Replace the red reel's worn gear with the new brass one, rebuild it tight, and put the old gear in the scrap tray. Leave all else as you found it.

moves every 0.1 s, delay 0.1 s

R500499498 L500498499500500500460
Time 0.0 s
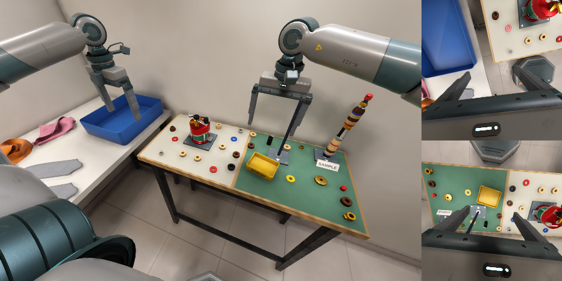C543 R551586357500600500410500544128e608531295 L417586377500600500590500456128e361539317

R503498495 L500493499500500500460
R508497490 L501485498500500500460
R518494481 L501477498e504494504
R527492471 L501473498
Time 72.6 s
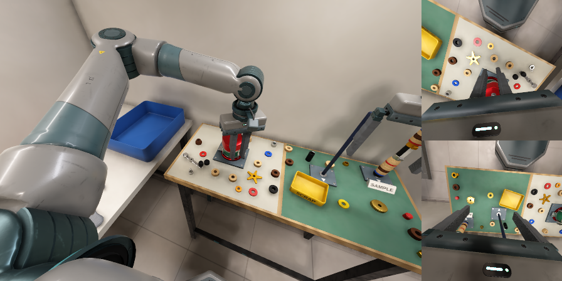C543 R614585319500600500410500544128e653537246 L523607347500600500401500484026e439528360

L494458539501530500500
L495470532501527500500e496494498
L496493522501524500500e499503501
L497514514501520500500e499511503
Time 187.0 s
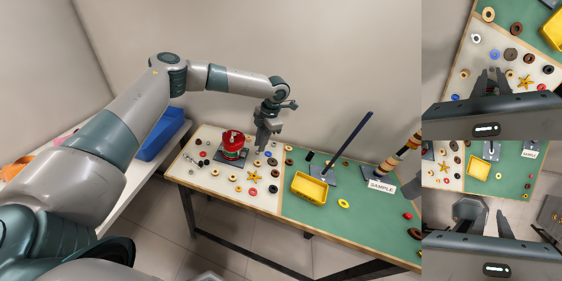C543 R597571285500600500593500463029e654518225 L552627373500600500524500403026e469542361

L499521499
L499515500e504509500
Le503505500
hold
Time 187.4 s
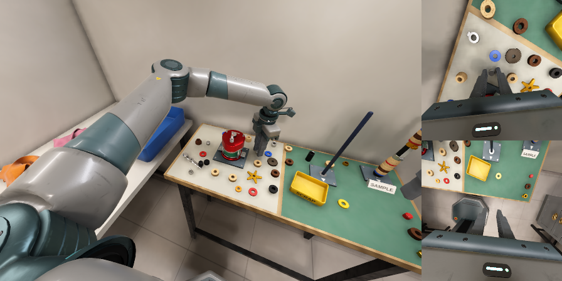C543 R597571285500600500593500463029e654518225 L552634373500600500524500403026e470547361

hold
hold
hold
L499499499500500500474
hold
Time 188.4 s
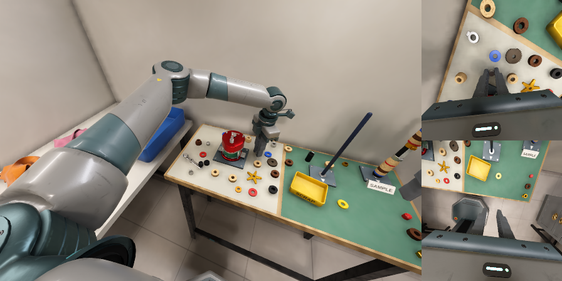C543 R597572285500600500593500463029e654519225 L552635373500600500524500403018e470548361

L498482499
L499484499
L499490499
hold
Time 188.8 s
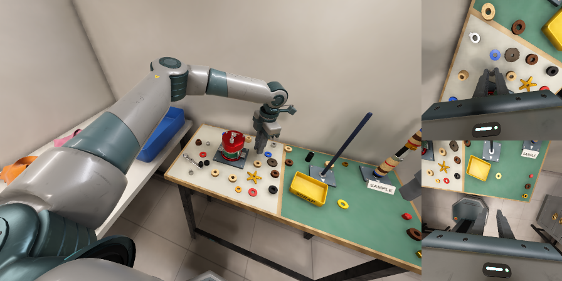C543 R597572285500600500593500463029e654519225 L552630373500600500524500403018e469545361

hold
hold
L499490500500485500500e502492498
L498480500500469500500
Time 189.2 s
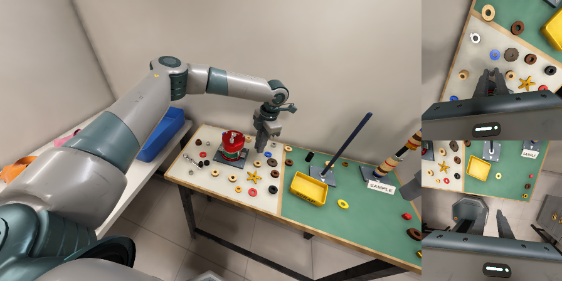C543 R597572285500600500593500463029e654519225 L552629373500600500525500403018e469545361

L498469500500451500500
L496465498500441500500e498476497
L493464499500435500500e495472496
L489465499500433500500
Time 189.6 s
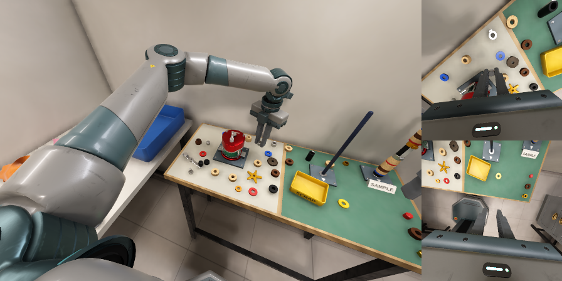C543 R597571285500600500593500463029e654518225 L552619373500600500572500430018e469538361

L484468499500432500500
L479470498500432500500
L474472498500432499500e477474497
L470474497500432499500e474473496
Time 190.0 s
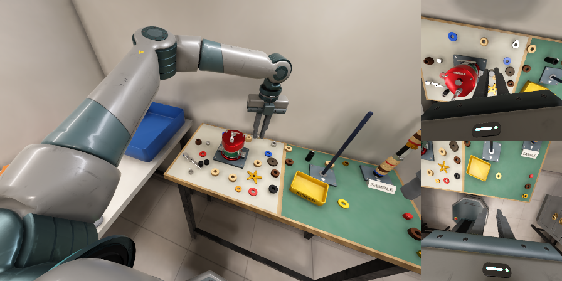C543 R597571285500600500593500463029e654518225 L547608373500600500600500501018e464528359

L467476498500433500500e472473495
L468480497499434500500e473477495
L472489498499436500500e478481495
L478499498499439500500
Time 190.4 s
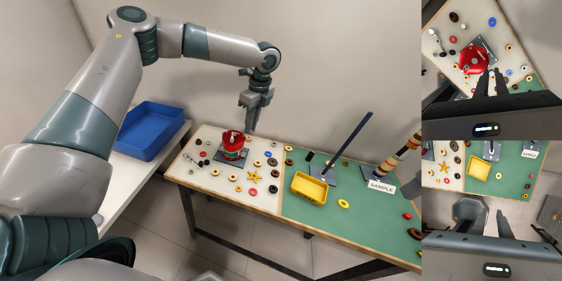C543 R597571285500600500593500463029e654518225 L537601372500600500570500571018e455519358

L487507499500456500500
L493512499500474500500
hold
L499505499
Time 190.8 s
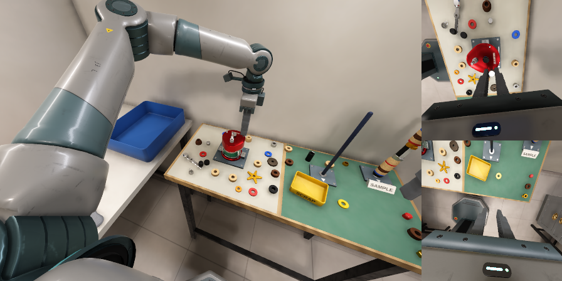C543 R597571285500600500593500463029e654518225 L532604372500600500529500596018e451516357

hold
hold
hold
L499501499
L499504499
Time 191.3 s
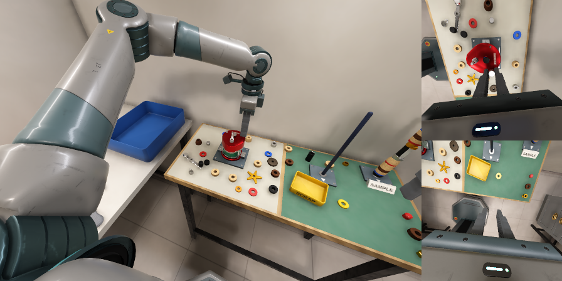C543 R597571285500600500593500463029e654518225 L532604372500600500528500596018e451517357

L499505499
L499505500
L499505500
L499505500
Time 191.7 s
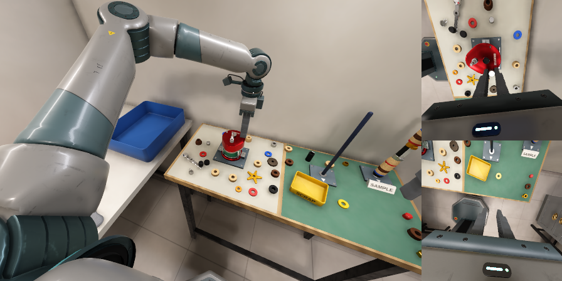C543 R597571285500600500593500463029e654518225 L532606372500600500528500596018e451517357

L499503499
hold
hold
L500501499500524500500
L500501499500548500500e500511504
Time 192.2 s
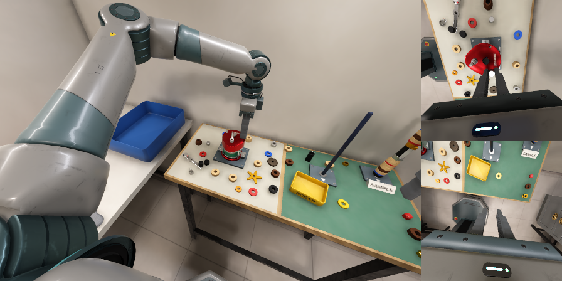C543 R597571285500600500593500463029e654518225 L532607372500600500528500596018e451518358

L500501499500568500500
L499501499500575500500
L499501499500576500500e498517505
L499501499500576500500
